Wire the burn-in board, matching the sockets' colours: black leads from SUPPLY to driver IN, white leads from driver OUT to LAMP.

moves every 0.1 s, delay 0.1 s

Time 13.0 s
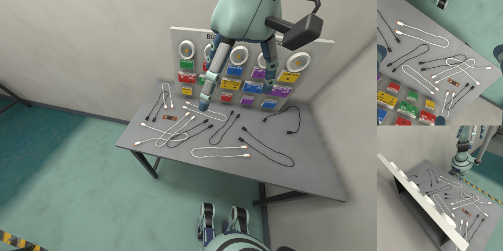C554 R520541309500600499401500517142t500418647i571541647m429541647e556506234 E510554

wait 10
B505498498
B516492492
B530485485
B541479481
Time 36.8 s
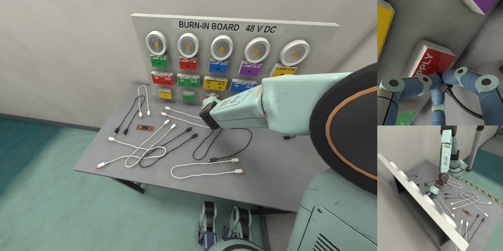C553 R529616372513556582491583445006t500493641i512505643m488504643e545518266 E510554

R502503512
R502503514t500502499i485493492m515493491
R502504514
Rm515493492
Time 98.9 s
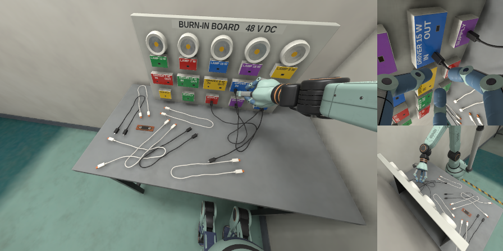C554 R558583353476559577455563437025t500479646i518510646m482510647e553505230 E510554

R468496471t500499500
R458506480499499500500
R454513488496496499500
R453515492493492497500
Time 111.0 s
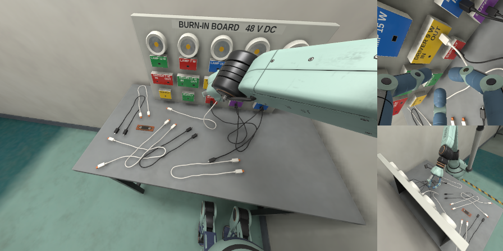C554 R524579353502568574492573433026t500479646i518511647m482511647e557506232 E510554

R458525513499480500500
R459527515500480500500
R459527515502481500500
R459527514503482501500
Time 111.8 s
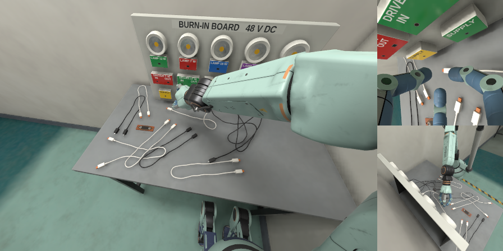C554 R488603363464565567529576442026t500479646i518511647m482511647e546513255 E510554

R480535509503491500500
R488530506501495500500
R494521503500497499500
R497513502
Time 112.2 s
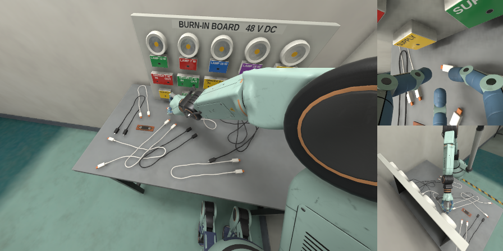C554 R480616366456564563536577447026t500479646i518511647m482511647e540520267 E510554

R499507501499500500500
hold
hold
hold
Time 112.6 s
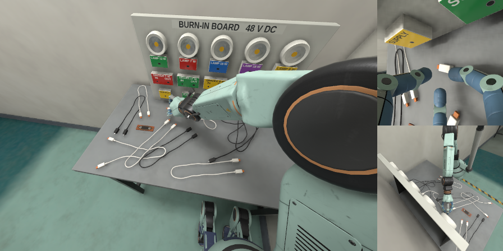C554 R479619367456564563536577447026t500479646i518511647m482511647e539521269 E510554

R498501500497500499500t500495500i504502500m496502500
R498502502495501498500
R498501504496502498500
R498501503
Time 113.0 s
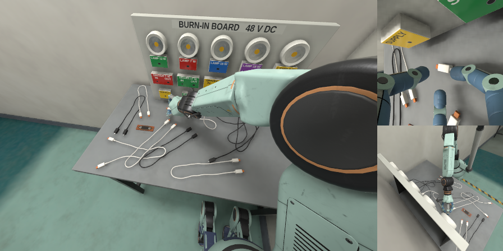C554 R479620367458567561537574444034t500475646i521512646m479512647e539522270 E510554

R499500502499501499500
hold
hold
R499500502501499500500t500501500i498499500m503499500
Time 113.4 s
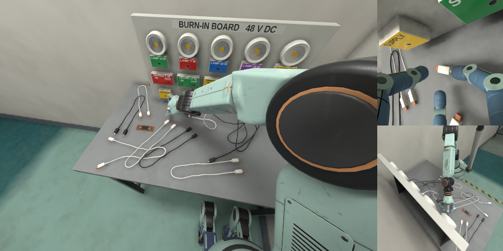C554 R478620368460569561537573442035t500474646i522513647m478513647e538522270 E510554

R498500505502497500500t500502499i496498498m505498498
R497503508503494501500t500510497i487493495m513492494
R497506509503492502500t500502500i497498499m504498499
R498507506503493502500t500507498i491495496m510494496
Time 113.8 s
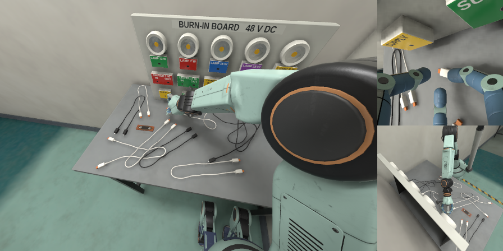C554 R477620370455566560540575447020t500480645i515509644m486508644e538524272 E510554

R500507502502495501500t500497502i506503503m494504503
R500507500
R500509501
R500508501
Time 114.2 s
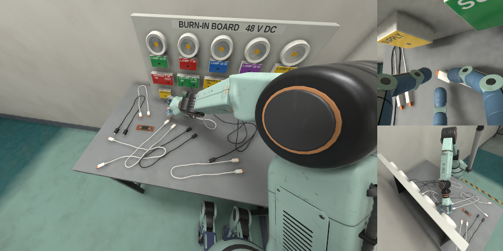C554 R477624371451564559542577451026t500478646i518510646m483510646e538526275 E510554

R500505499
R498502494
R495500490
R494499489
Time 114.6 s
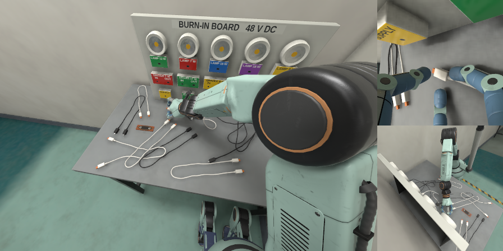C554 R476626370451564559542577451029t500477647i520511647m481511646e537527276 E510554

R494500488
R494501488
R495500489
R498494494
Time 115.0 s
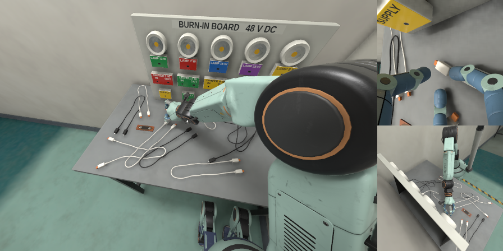C554 R474626365451564559542577451029t500477647i520511647m481511646e537525273 E510554

R500489499t500501500i499500500m500499500
R503491499500499500500t500504499i495498498m505497498
R505494496500498500500t500501500i499500500m500499500
R508494492500497500500
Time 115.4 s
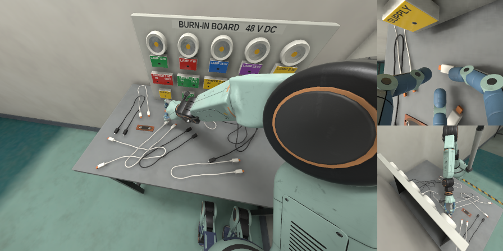C554 R474622363450564558542577452024t500480646i518510646m483510646e538523271 E510554

R511494490500496500500m498501501
R510495492500496500500
R507497494500497500500
R503499497
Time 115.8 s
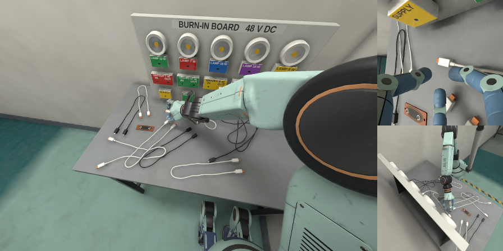C554 R478620360447564556545577454027t500479646i519511646m481510646e541520268 E510554

hold
hold
R498501502496499499500
R497501505493498498500
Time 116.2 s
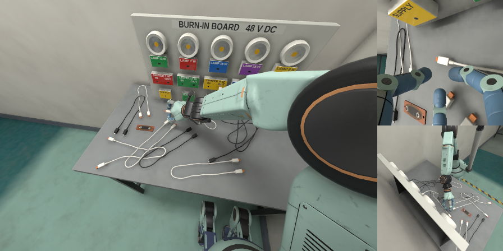C554 R478620359447565555545576454027t500479646i519511646m481510646e541520267 E510554

R496502511493498498500
R494504514495497499500
R492505515500496500500
R492504515504496502500
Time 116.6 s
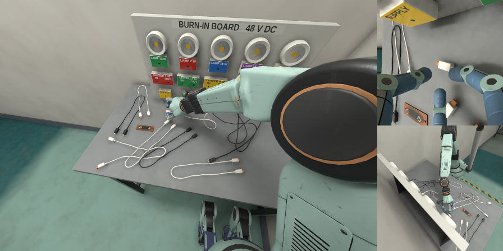C554 R476621364446570547549571450027t500479646i519511646m481510646e540523271 E510554

R493503512505496503500
R496503508505498502500
R498505504504499501500
R498509502
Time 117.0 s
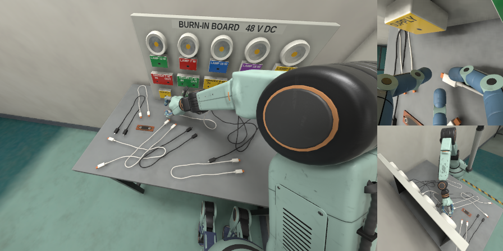C554 R473622368442565549549576456027t500479646i519511646m481510646e539526276 E510554

R499510501
R500509500
R500507500t500504499i495497498m505498498
R500505500t500503500i497498500m503499500
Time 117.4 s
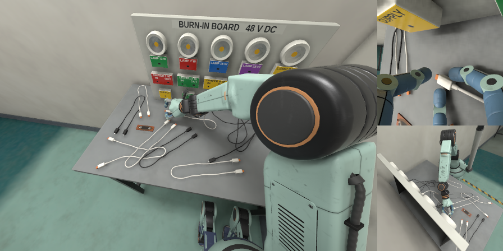C554 R473626369442564549549576458026t500479646i519511646m481510646e538528278 E510554

R500503500t500502499i497498499m503498499
R500503500t500502501i499500501m501499501
R500503500t500501500i499500500m501500500
R500503500t500504498i494497497m505498497
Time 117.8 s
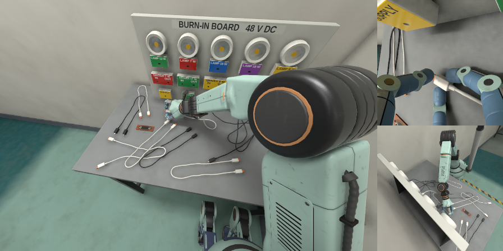C554 R473628369442564550549577458019t500482646i515508646m485508646e537529279 E510554

Rt500508496i489495495m511495495
Rt500509495i487494493m513494493
Rt500506497m512496494
Rt500502500i491497496m510498496
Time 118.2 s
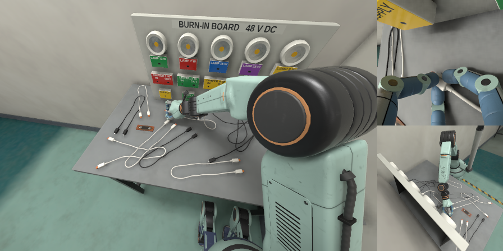C554 R473629369442564549549576458008t500491642i513504644m486503644e537529279 E510554

Rt500502500i489497495m512498495
hold
R500497500
R500492500
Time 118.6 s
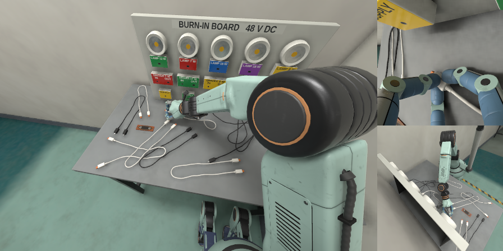C554 R473628369442564550549576458007t500492642i513504644m487503644e537529279 E510554

R500488500
R500487500
R500492500
R500497500
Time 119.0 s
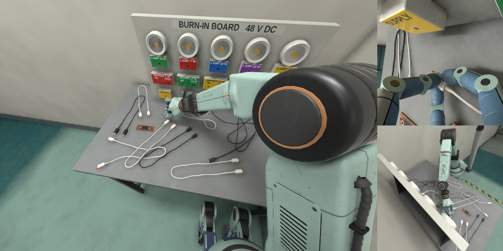C554 R473624369442564550549576458007t500492642i513504644m487503644e538528277 E510554

R500499500
hold
Rt500503498i487496494m514497493
R499496498499500500500t500506496i483494491m518495490
R499491497498500499500
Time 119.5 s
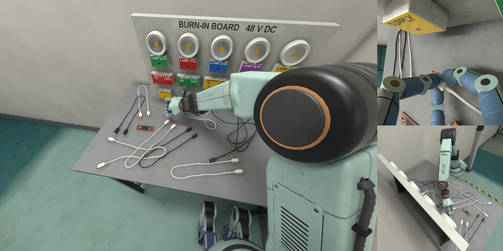C554 R473623369442564550549576458007t500492642i513504644m487503644e538527277 E510554

R499482493m518495490
R499474489500500500500
R498464486501500501500
R498456483
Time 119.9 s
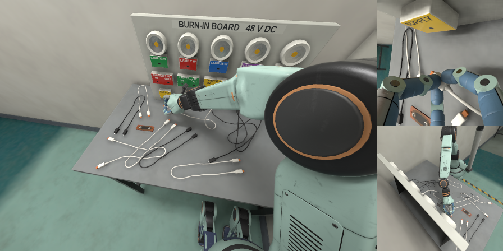C554 R473616366442565549549576457006t500493641i512503644m487503644e540523272 E510554

R499451481501500500500m519495490
R501451480
R511455479500502500500i483495491
R522459477499504500500
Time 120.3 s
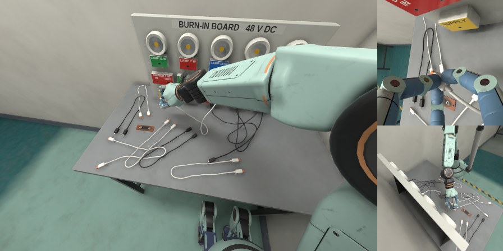C554 R472595358442564550549577458006t500493641i512503644m487503644e545514258 E510554

R533469477499507500500m519496489
R542479479499510500500
R547487481499512500500
R550491482499513499500
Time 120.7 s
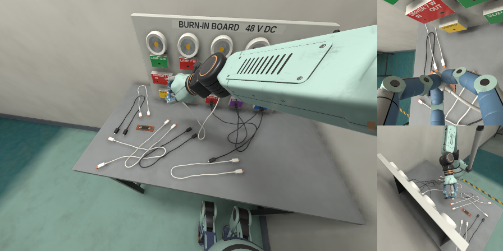C554 R483582350446564554545577454006t500493641i512504644m487503644e553507241 E510554

R550493483499514499500t500504498i483495490
R550493483499514499500
R551493484499514500500
R552493486499514500500
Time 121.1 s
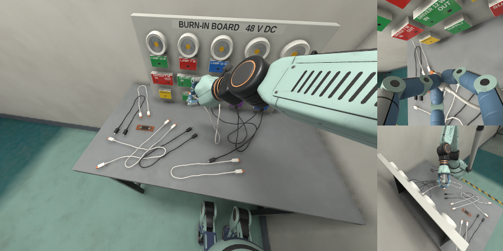C554 R505577342458565563535576446006t500493641i512504644m487502644e559505223 E510554

R553493489499513499500i483495491
R553493491499513499500
R553493493500514499500
R554493494499514499500
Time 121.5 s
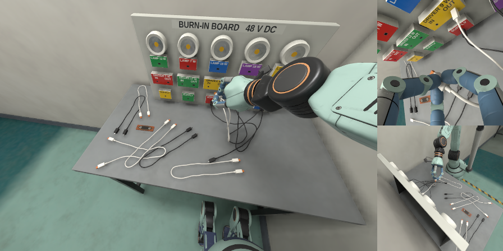C554 R530573336472565571522576439006t500493641i512503644m487502644e558505209 E510554

R555492497499514499500m520497489
R555492500499514500500
R554493502499514500500
R553493504500514499500
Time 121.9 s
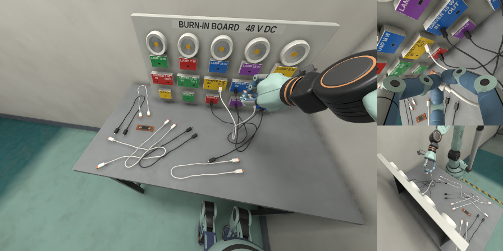C554 R554569335487566574509576435006t500493641i512504644m487503644e550505204 E510554

R553492506500514499500
R555492507499515499500
R554492508499514500500
R553493509500514500500
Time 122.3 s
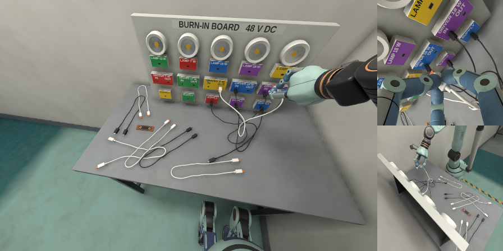C554 R577566337503566575496575434006t500493641i512504644m487503644e545505210 E510554

R553493509500514499500
R551492508500513499500
R544493507500510500500
R535495506500507500500
